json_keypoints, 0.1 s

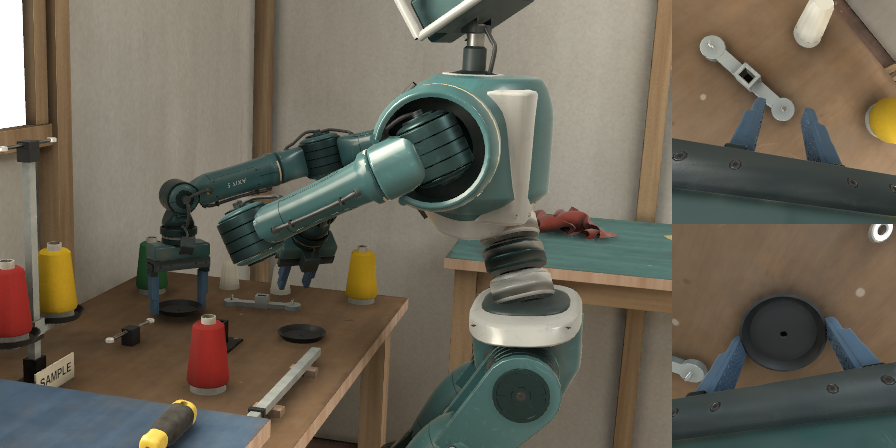R 569 -50 24, -1 2 -100, 66 75 1, 85. L 377 -169 60, 35 -45 -83, -79 -61 0, 40. Base. Camera -166 1551 550, 25 -95 -20, -96 -27 4
{"right": {"points": [569.6, -52.5, 144.5, 533.9, -89.6, 24.0, 603.7, -11.1, 24.9]}, "left": {"points": [335.1, -115.6, 159.5, 352.8, -187.7, 60.5, 400.5, -150.7, 60.5]}, "base": [0.0, 0.0, 0.000]}

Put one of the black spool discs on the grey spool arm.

{"right": {"points": [555.5, -78.3, 163.8, 523.8, -112.6, 43.5, 585.2, -39.8, 44.2]}, "left": {"points": [335.0, -115.7, 159.6, 352.6, -187.9, 60.6, 400.4, -150.9, 60.6]}}
